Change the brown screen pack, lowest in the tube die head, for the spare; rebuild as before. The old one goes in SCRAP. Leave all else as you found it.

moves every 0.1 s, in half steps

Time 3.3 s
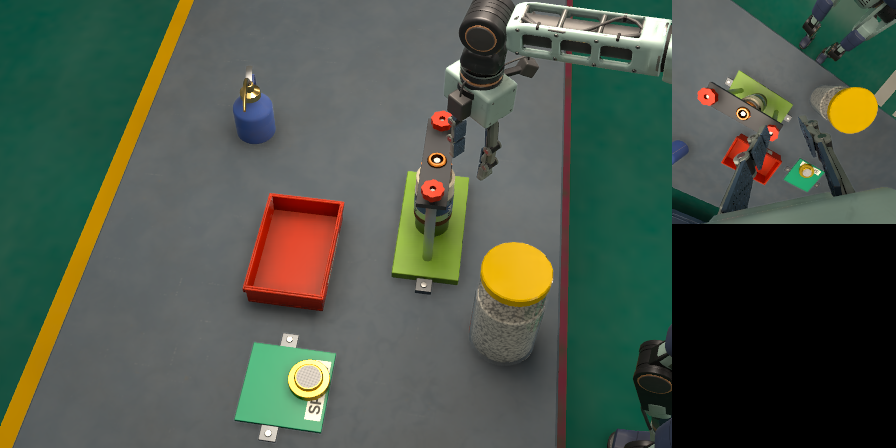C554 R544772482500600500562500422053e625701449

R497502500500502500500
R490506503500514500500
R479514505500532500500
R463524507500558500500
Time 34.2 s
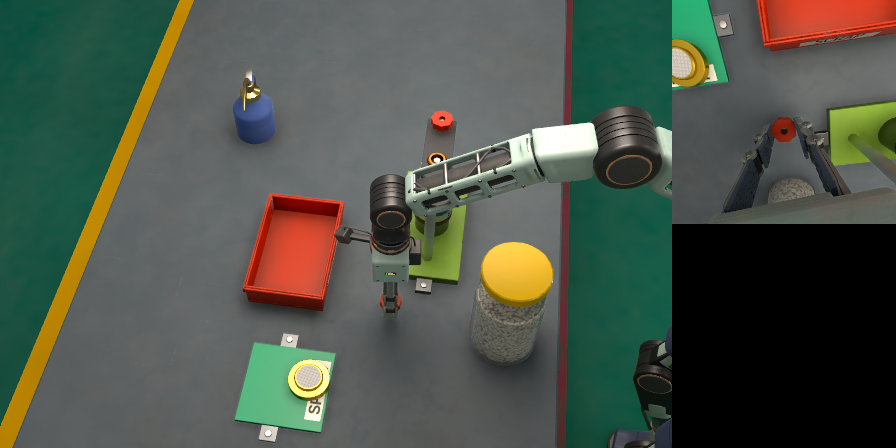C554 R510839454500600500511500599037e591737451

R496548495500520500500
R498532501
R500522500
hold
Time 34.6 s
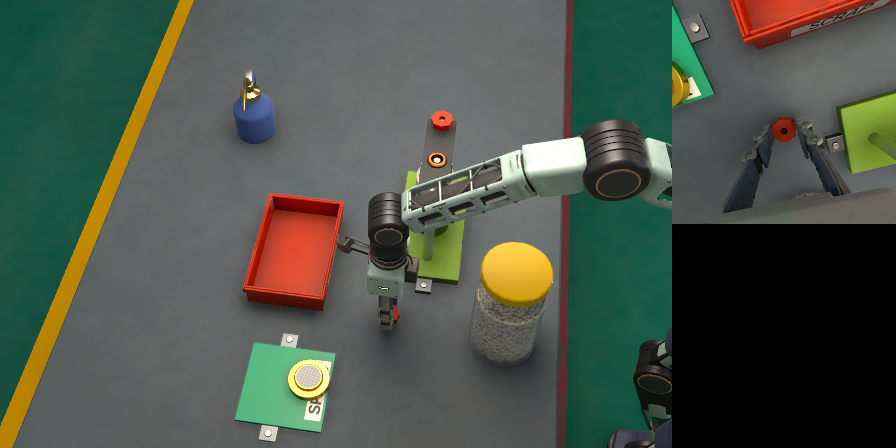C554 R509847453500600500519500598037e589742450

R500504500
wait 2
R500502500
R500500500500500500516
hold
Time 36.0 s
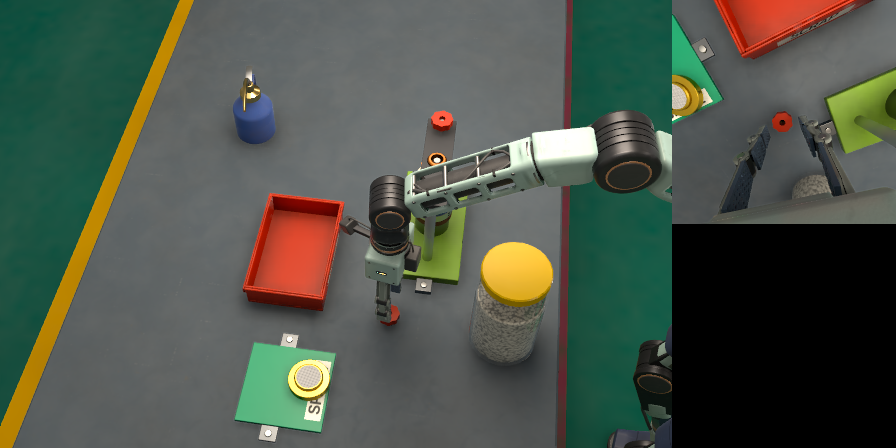C554 R510834455500600500537500593053e592735450

R505392524500590500500
R507392527502598499500
R509394530500600497500
R511400539499602498500
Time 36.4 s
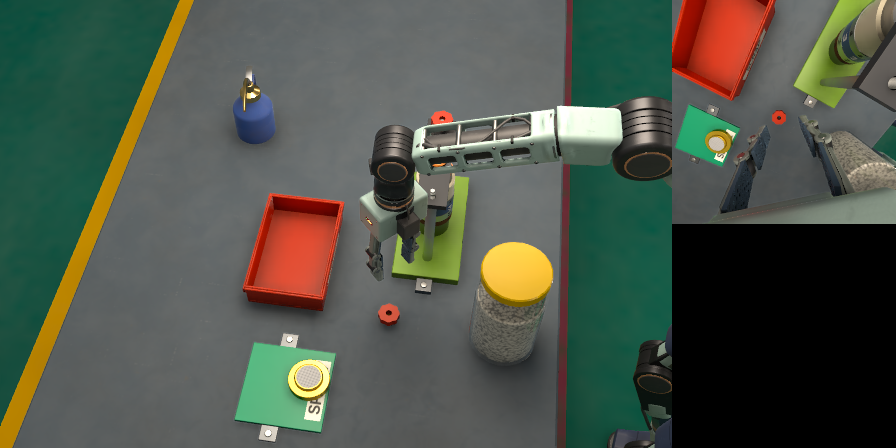C554 R511811460500600500588500548053e597728448

R516406550500604500500
R523418562502606499500
R526430570502604499500
R530444582500600500500
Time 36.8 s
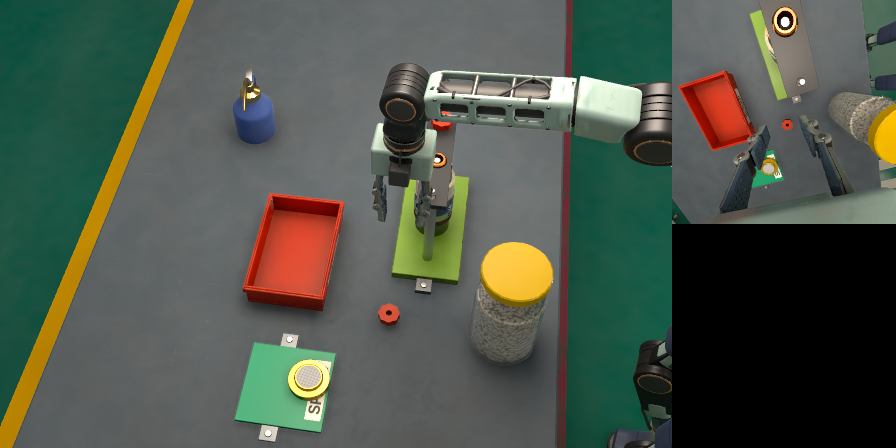C554 R516793473499600500596501471053e601722451

R537454592500598500500
R541464598500598497500
R541472601500594497500
R539476602502592499500
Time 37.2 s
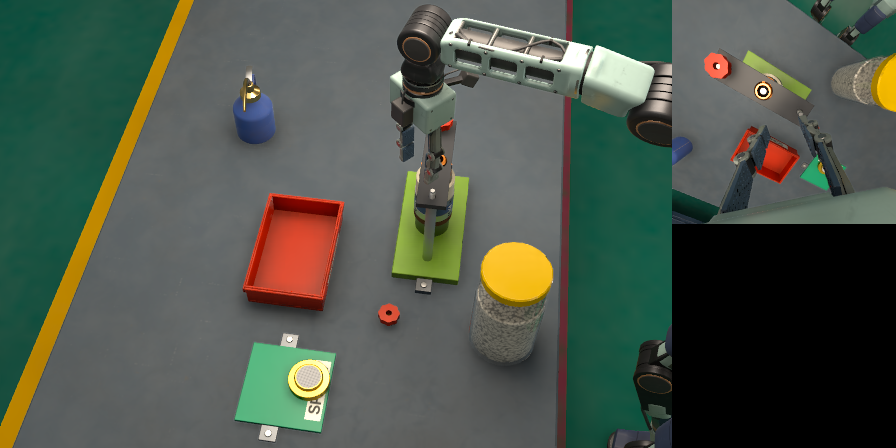C554 R525784494500600500552500415053e604720457

R540476600500590500500
R541476601500592500500
R538484601502588499500
R530506589502574499500
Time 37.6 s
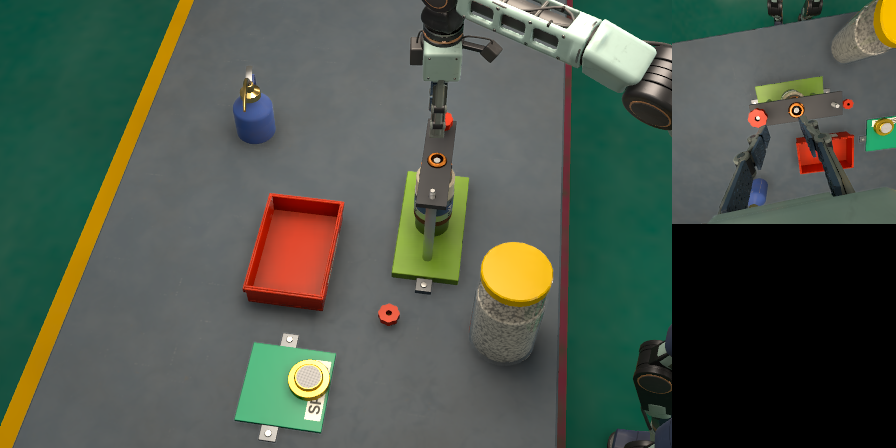C554 R533779516500600500487500401053e605721466

R520528569500558500500
R510538542502534499500
R504536519502514499500
R500522503
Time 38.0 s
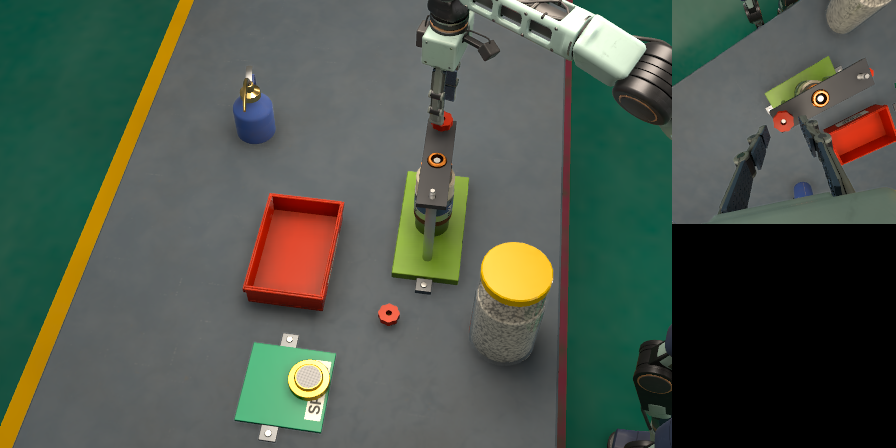C554 R536786526500600500459500409053e603724470

hold
hold
hold
R502508499
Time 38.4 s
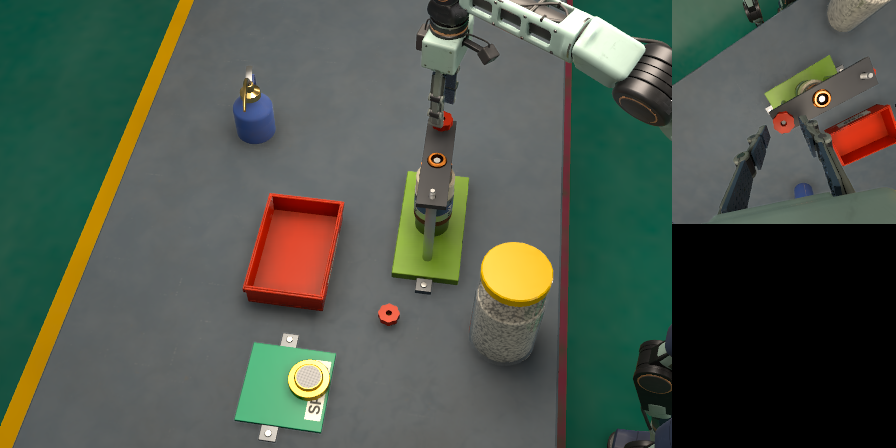C554 R536787526500600500459500409053e603724470

R502518499
R502526499
R502530499
R502526499
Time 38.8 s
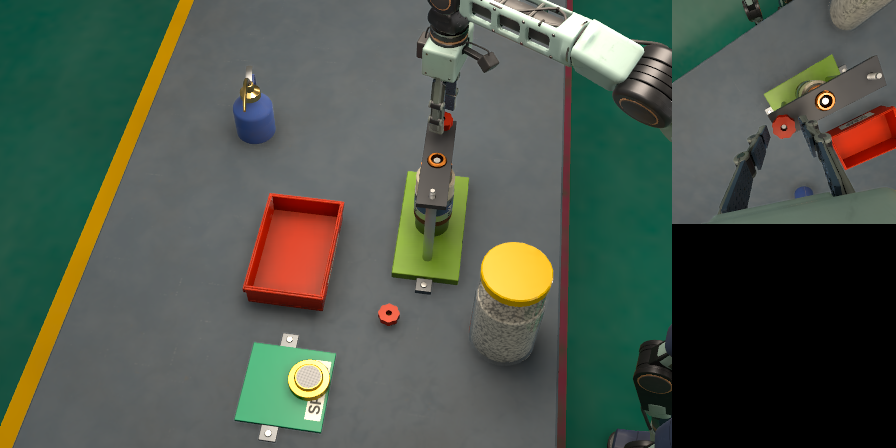C554 R537792526500600500460500409053e603724469

R500516500
R500508500
hold
hold
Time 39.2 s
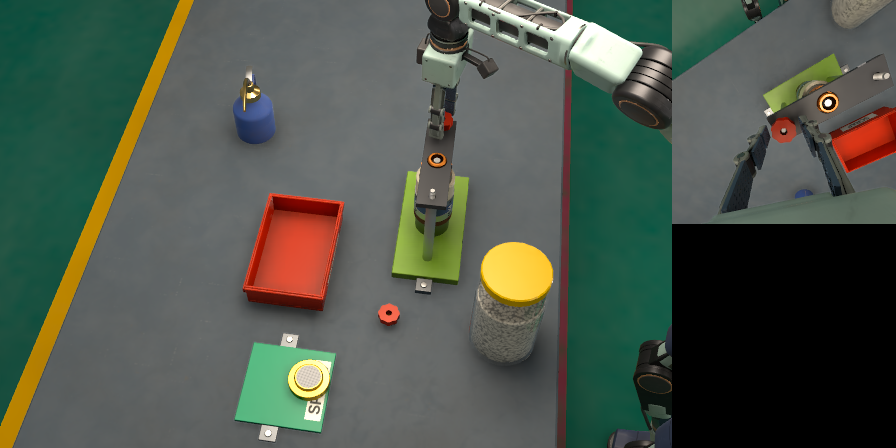C554 R537795526500600500460500408053e603724468

R501498502500500500460
R501500502500500500460
R500500500500500500460
R500500500500500500460
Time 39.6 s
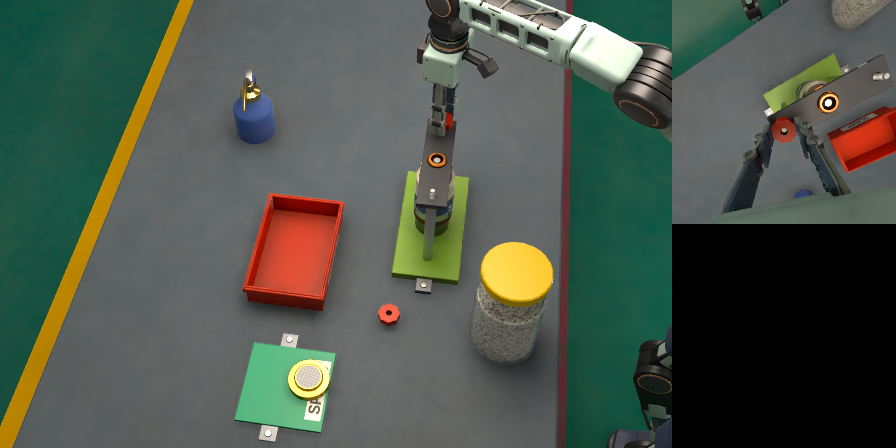C554 R537795526500600500460500408037e603724468

R500500500500500500463
hold
hold
hold
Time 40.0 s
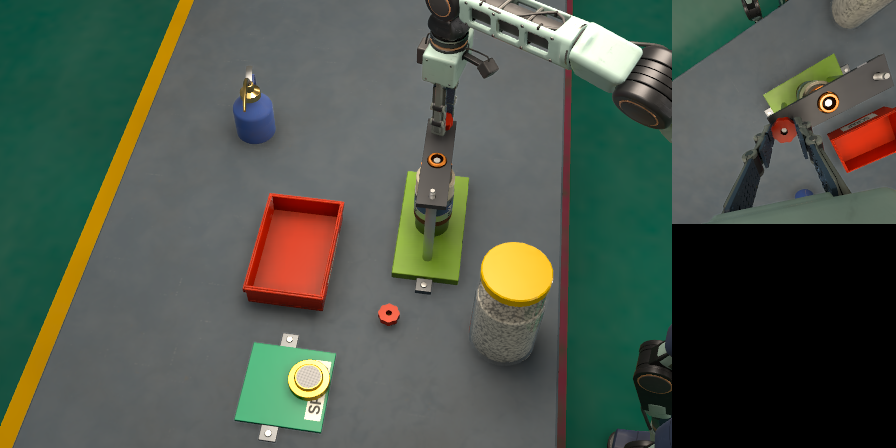C554 R537795526500600500460500409036e603724468

R500500500500494500500
R500500500500456500500
R500500500500416500500
R500500500498398501500
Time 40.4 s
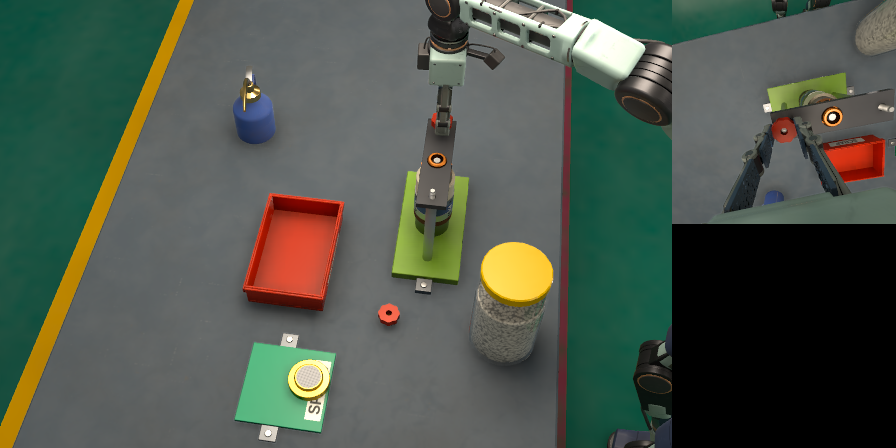C554 R537795526500600500499500400036e604723469

R500500500498392501500
R499500498498392501500
R499500498498394501500
R499500498498392501500
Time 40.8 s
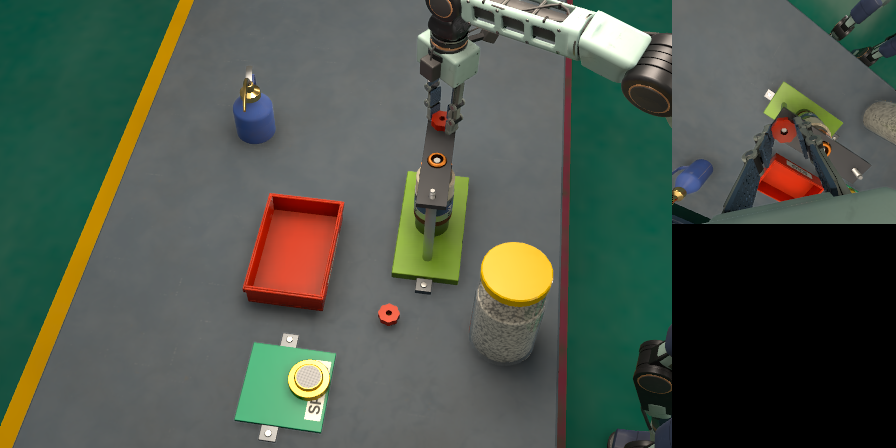C554 R537795526500600501571501430036e606722472

R499500498498392501500
R500500497497392500500
R500500497497392500500
R500500497497394500500
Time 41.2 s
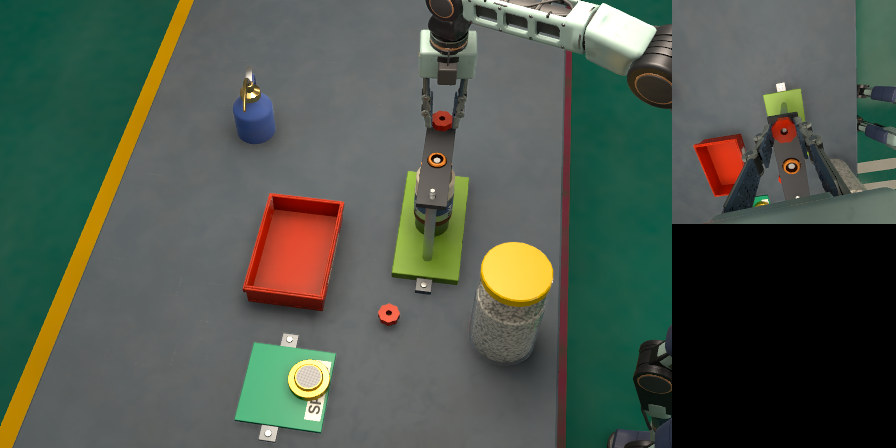C554 R537795526500600501600500503036e608721475

R500500497497394500500
R500498497497392500500
R502498496497392500500
R503498498497392500500
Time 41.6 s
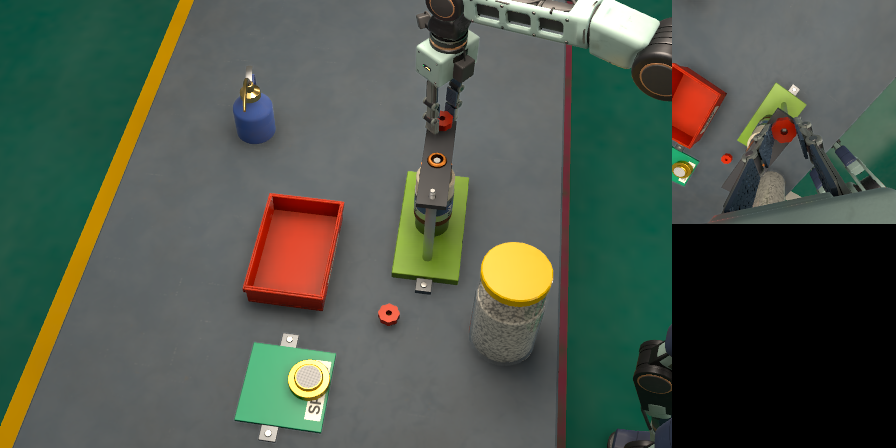C554 R536795526500600501575500566036e610720479

R503498498497392500500
R503498498497394500500
R503498498497394500500
R503498498497394500500
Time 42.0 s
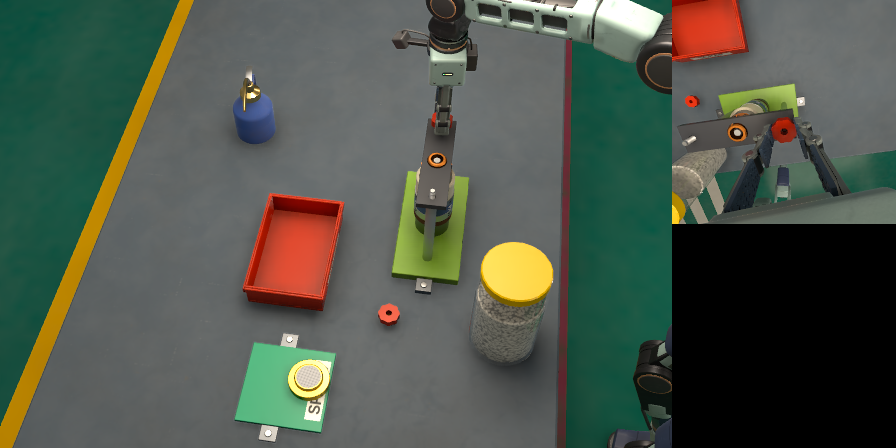C554 R536794526500600501495499600036e612720482

R503498498497394500500
R504498499497392500500
R503498500497394500500
R503498500497392500500
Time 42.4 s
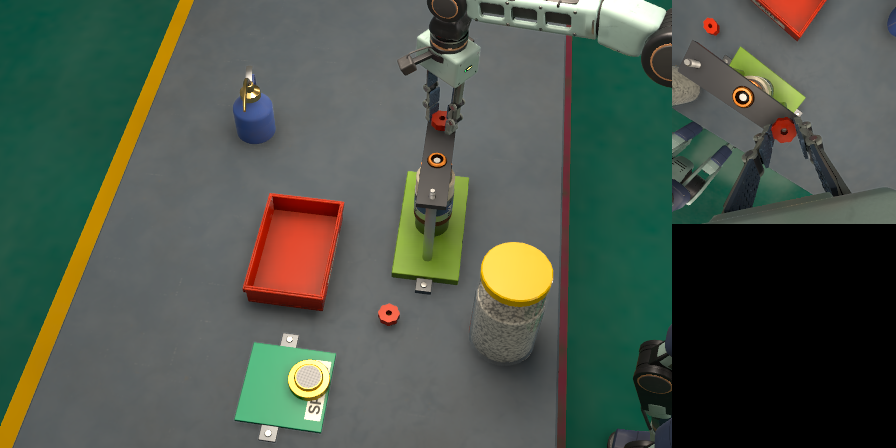C554 R536794526499600501425499566036e614720485

R503498500497392500500
R503498500499394498500
R503498500500394500500
R501498502500392500500
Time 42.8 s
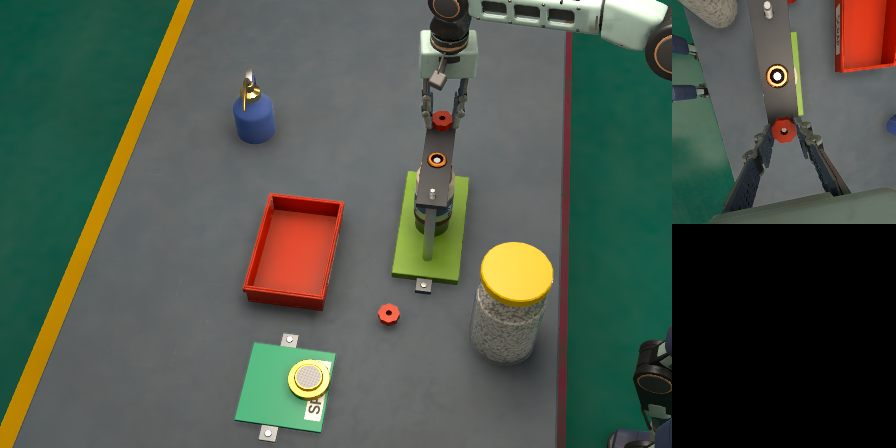C554 R537794526500600500400500492036e616721488

R501498502500392500500
R500498500500394500500
R500498500498400501500
R500498500498436501500
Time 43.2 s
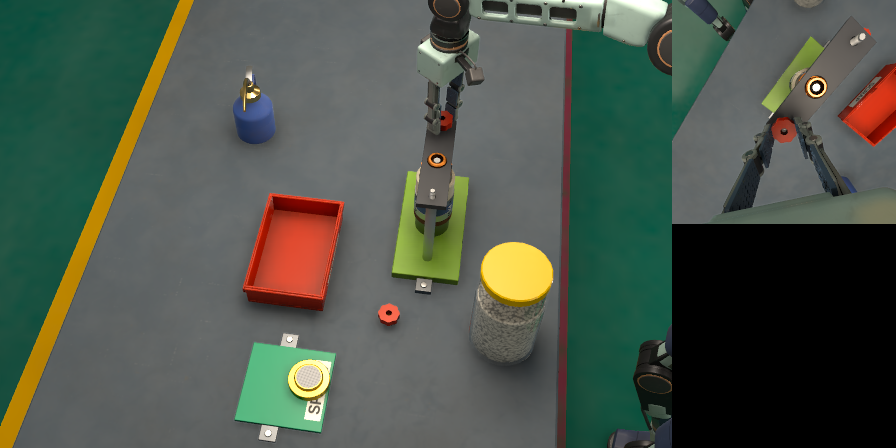C554 R537794526500600500432500427036e617722492

hold
hold
hold
R500498500500500500511
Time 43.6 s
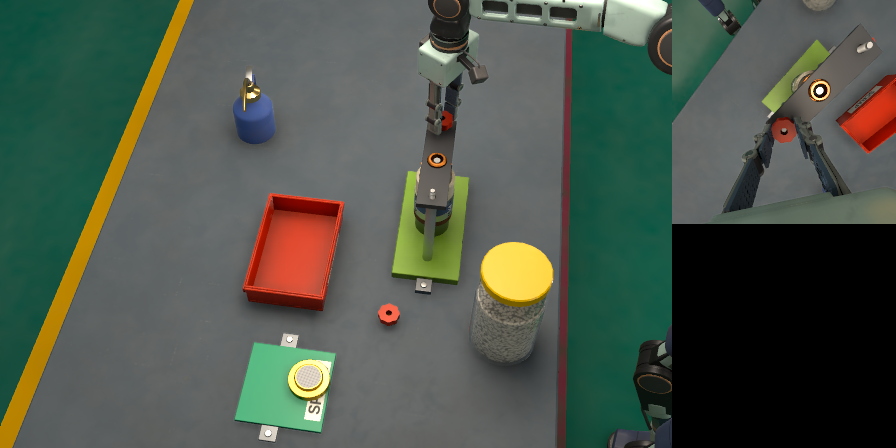C554 R537794526500600500434500425036e618722492

hold
hold
hold
R500502500498524501500
